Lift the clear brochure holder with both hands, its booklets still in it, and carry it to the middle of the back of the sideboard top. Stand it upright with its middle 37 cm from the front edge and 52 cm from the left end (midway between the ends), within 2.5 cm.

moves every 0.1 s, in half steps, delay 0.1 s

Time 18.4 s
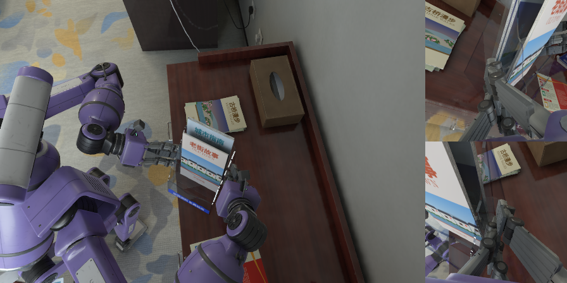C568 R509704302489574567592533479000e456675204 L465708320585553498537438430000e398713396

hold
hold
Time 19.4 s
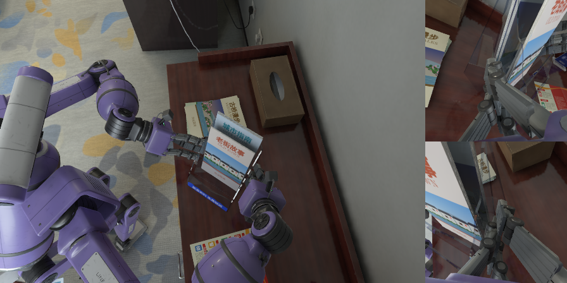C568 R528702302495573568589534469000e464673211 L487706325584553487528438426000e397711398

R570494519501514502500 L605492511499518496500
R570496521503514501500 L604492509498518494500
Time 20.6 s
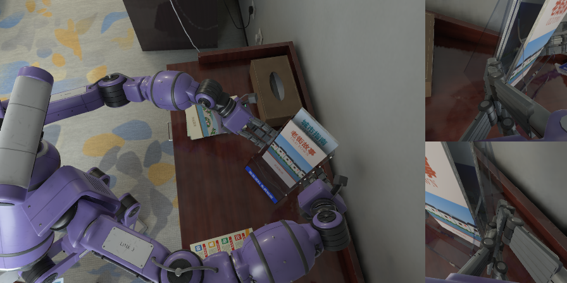C568 R572710303516574566576534444000e482672238 L540714337577553463506437422000e412702376

R487508519 L505506477
L506502479499504498500
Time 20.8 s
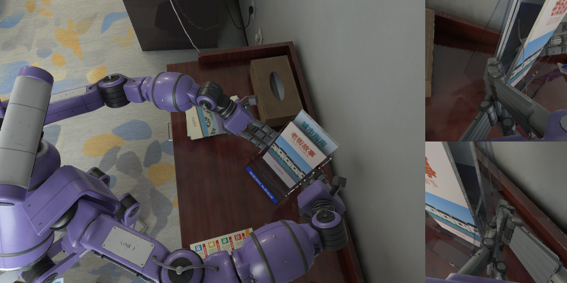C568 R573712303517573566575534443000e482672238 L540716337577552463505437422000e412702376

L506502479
hold
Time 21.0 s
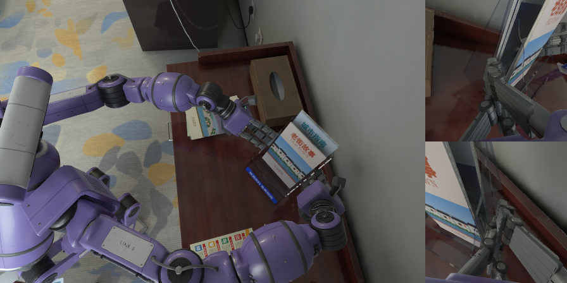C568 R573712302517573566575533443000e482672238 L540716337577552463505438422000e412703376

R489500518 L504502482
R497500505 L494500494
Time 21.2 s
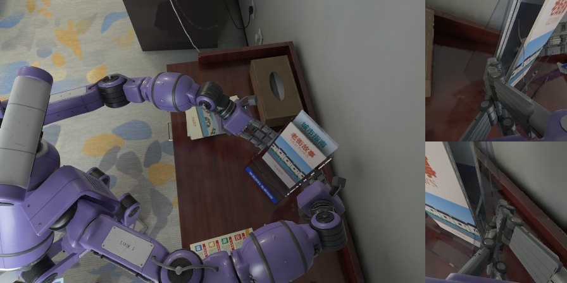C568 R573712302517573566575533443000e482672238 L540716337577552463505438422000e412703376

R506496487 L475496508
R509480451 L447482518
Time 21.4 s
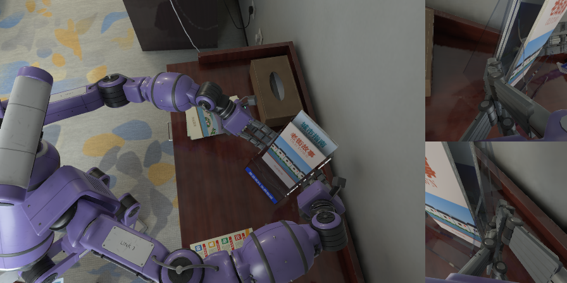C568 R573712303515573567576534445000e482672239 L539716337577552463504437422000e412703377

R497462417500500500540 L420470519500500500540
R475452407500500500540 L407460500500502500540
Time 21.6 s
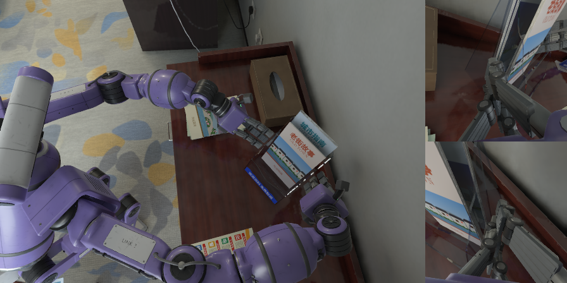C568 R574711298514573567576535445000e482672240 L535714339577551462504437422000e408705383

R457450415500500500540 L407456481500502500540
R445452424500500500540 L410456471499502503540
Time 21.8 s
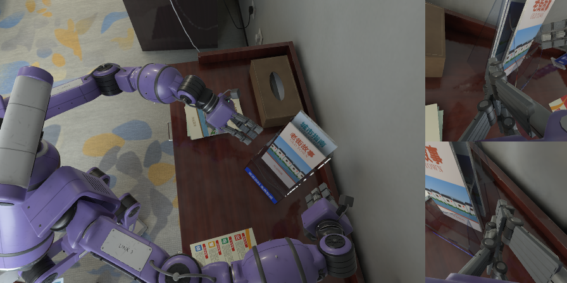C568 R571706288515573567576535445000e480672234 L525710340577551462503437422000e403706392

R439452426501500502540 L410456465499502503540
R438454430501500502540e450500433 L414458464500502500540
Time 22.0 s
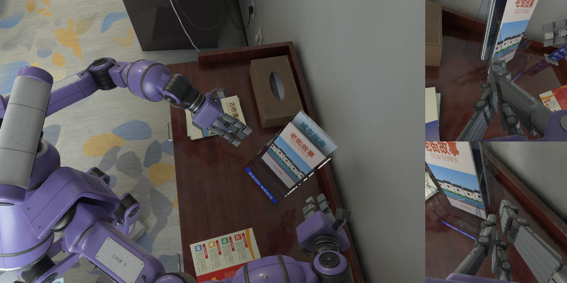C568 R565700280515573567576535445010e475673225 L515705337577551462503437422006e399706397

R442460440500500500540 L421466466500500500540
R455470454500498500540 L439474474501500502540
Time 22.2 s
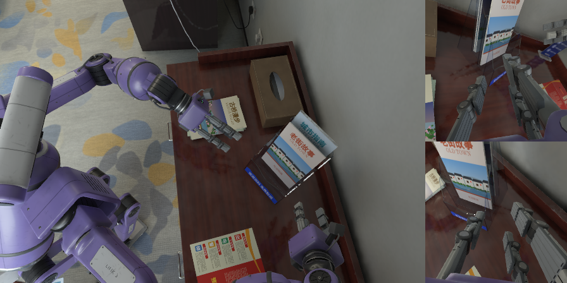C568 R558695272515573567576535445050e469673217 L505701333577551462503437422045e396705401

R471480470501498502540 L458482482501502502540
R487492487501498502540 L480492492499502503540
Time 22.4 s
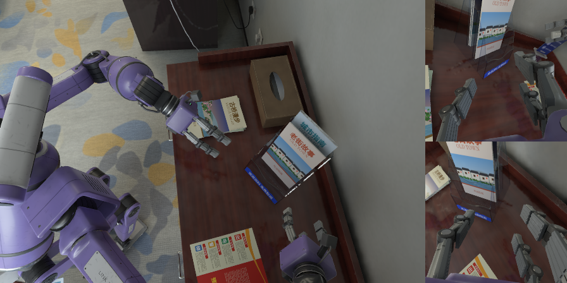C568 R553691267515573567576535445081e465673212 L498698330577551462504437422080e394704403

R497498497501500502528 L495498497498502501529
L500500500500500500500
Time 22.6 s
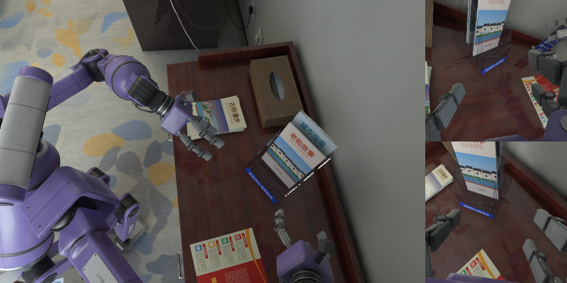C568 R551690265515573567576535445118e464674211 L496697329577551462504437422114e393704404

hold
hold
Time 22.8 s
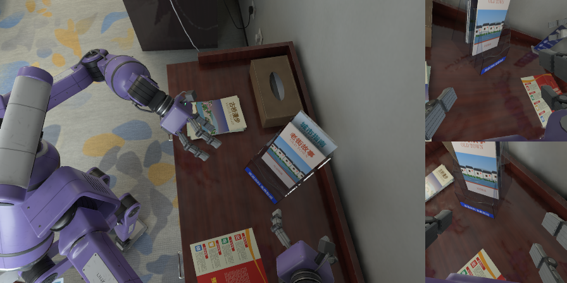C568 R551690265514573567576536445128e464674211 L496697329577551462503437422128e393704404

hold
hold
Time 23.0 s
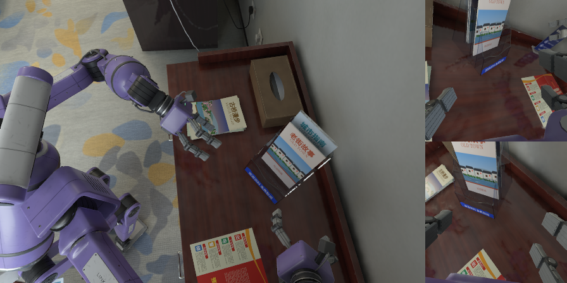C568 R551690265514573567576536445128e464674211 L496697329577551462504437422128e393704403

hold
hold
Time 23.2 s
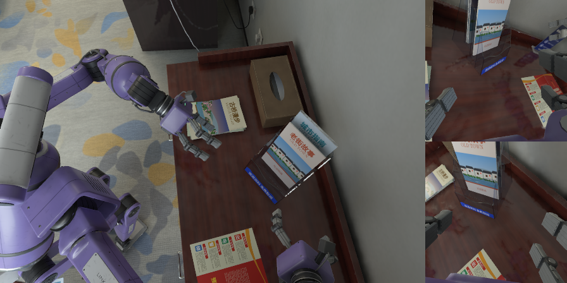C568 R551690265514573567576536445128e464674211 L496697329577551462504437422128e393704403

hold
hold
